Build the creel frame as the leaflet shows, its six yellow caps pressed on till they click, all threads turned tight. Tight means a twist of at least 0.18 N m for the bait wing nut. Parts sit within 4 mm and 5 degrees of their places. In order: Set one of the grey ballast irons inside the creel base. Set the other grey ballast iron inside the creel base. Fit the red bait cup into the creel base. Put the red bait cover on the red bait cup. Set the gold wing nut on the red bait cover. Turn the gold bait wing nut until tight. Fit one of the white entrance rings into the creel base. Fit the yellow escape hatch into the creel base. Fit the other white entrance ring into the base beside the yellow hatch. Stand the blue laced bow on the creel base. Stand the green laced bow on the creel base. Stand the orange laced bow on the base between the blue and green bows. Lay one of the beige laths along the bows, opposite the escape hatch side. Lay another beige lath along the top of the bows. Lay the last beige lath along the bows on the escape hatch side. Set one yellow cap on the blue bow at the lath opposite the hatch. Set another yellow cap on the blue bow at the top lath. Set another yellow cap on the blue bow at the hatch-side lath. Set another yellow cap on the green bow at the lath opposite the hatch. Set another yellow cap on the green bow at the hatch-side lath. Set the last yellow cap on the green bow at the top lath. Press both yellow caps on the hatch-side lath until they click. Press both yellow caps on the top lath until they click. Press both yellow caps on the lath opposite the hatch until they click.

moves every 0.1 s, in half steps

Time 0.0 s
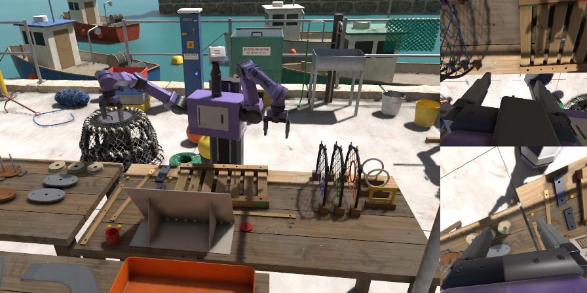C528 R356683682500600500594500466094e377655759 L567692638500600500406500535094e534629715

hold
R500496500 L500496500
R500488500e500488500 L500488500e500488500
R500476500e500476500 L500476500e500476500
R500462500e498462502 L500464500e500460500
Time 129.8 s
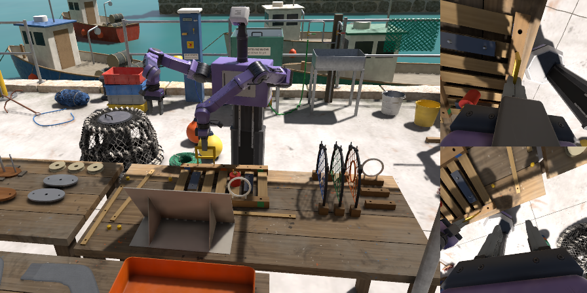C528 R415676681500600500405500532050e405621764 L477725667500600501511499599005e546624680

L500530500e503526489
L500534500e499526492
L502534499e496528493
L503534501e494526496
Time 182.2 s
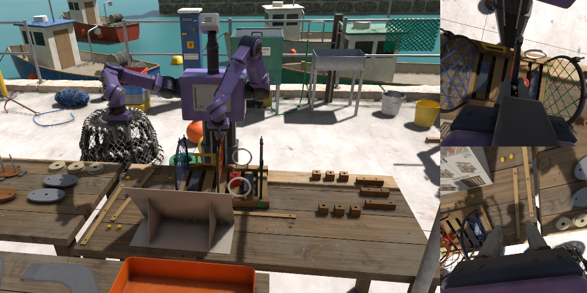C528 R389676605500600500401500515050e365621686 L498688630506586550599500489016e535586653

hold
L500502500498500502500
L500504502499498504500
L500510502
L500514502
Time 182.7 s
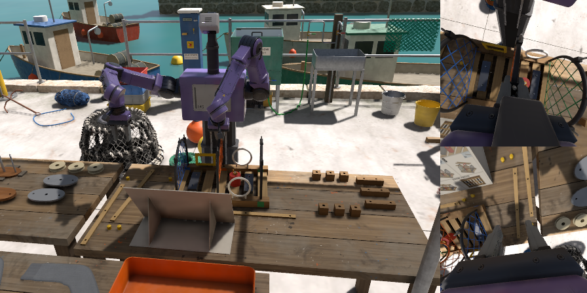C528 R388676605500600500401500515050e365621686 L498689630504587549599501490016e535586653

L500522500500500502500
L500528500
L500532500
L502542500e482516484
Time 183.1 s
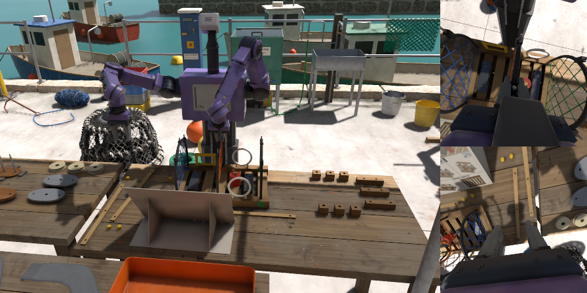C528 R389676606500600500401500515050e365621686 L498691630503587550599502490016e535587651

L502552500
L501502494
L499502492
hold
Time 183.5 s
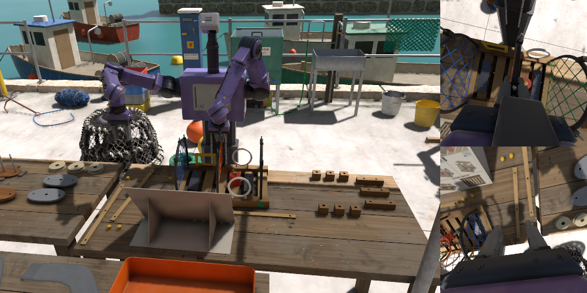C528 R389676606500600500401501515050e365621686 L498691630503587549599502490016e535587651

hold
hold
hold
L503492504
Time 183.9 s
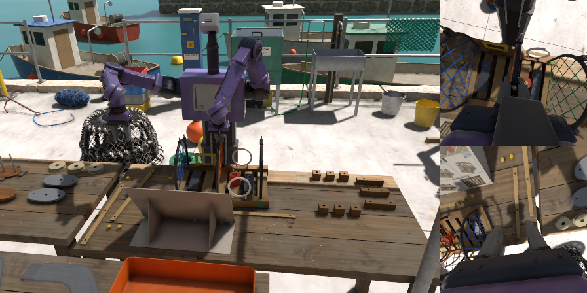C528 R389676605500600500401500515050e365621686 L498691629503587549599502490016e535587651

L505482505502500500500
hold
L503488506
hold
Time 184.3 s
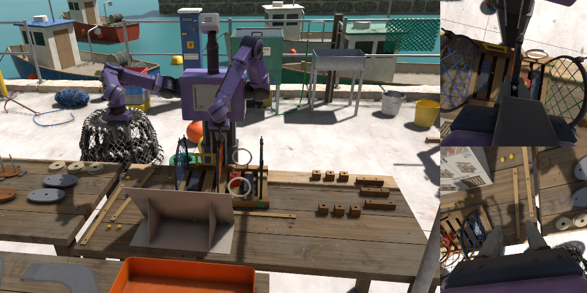C528 R389676605500600500401500515050e365621686 L498689630503586550599502490016e536586652

hold
hold
hold
L500504498
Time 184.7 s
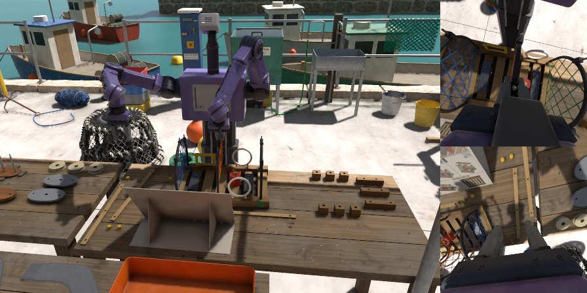C528 R388676605500600500401500515050e365621686 L498689630503586550599502490016e536586652

L501506496
L501506496
hold
L500502498
